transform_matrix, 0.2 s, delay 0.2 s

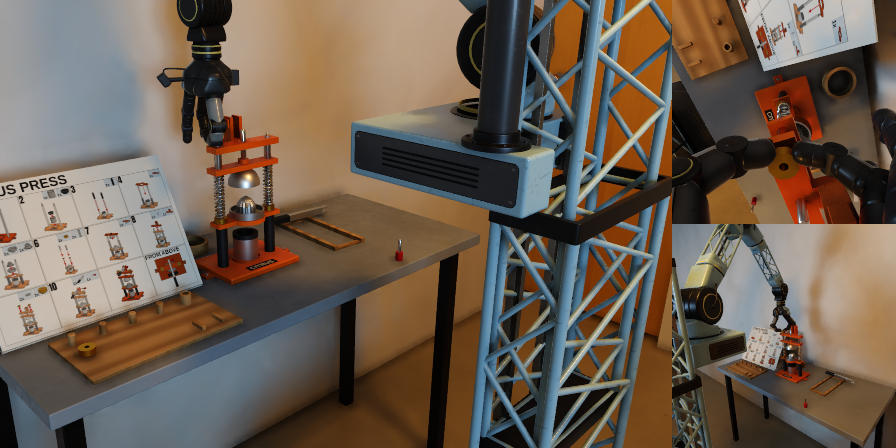R 662 151 301, 1 0 -100, 93 -37 1, 14, tips 0 -20 156, 30 94 176, 0 17 159, -30 94 176. Base. Camera -520 963 629, 66 -67 -34, -71 -71 1
matrix: 0.366 0.931 0.007 0.662 0.931 -0.366 0.001 0.151 0.004 0.006 -1.000 0.301; gripper: 0.014; thumb: 0.000 -0.020 0.156; index: 0.030 0.094 0.176; middle: 0.000 0.017 0.159; ring: -0.030 0.094 0.176
base: 0.000 0.000 0.000

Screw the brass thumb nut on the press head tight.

matrix: 0.377 0.926 0.006 0.657 0.926 -0.377 0.005 0.141 0.008 0.004 -1.000 0.302; gripper: 0.005; thumb: 0.000 -0.019 0.156; middle: 0.000 0.018 0.159
base: 0.000 0.000 -0.001
